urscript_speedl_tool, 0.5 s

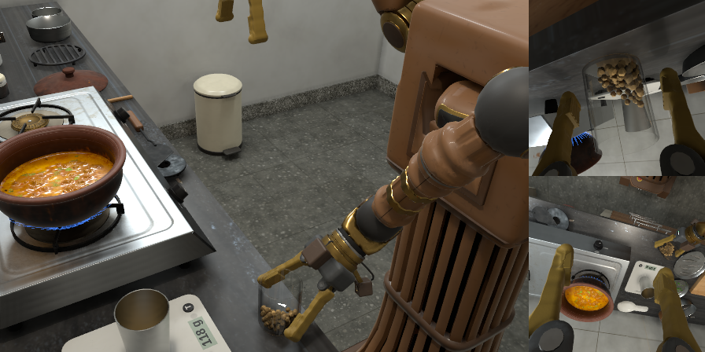R -33 270 815, 0 100 0, 50 0 -87, 100. L 36 635 560, -72 64 -27, 35 0 -94, 100. Camera 670, 1 57 82, 100 -2 0

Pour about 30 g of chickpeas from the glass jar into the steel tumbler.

speedl(in_tool([0.000, 0.000, 0.000, 0.00, 0.00, 0.00]), a=5) # right
rq_move(0) # right
speedl(in_tool([-0.006, 0.000, -0.092, 0.00, 0.00, 0.00]), a=5) # left
rq_move(0) # left
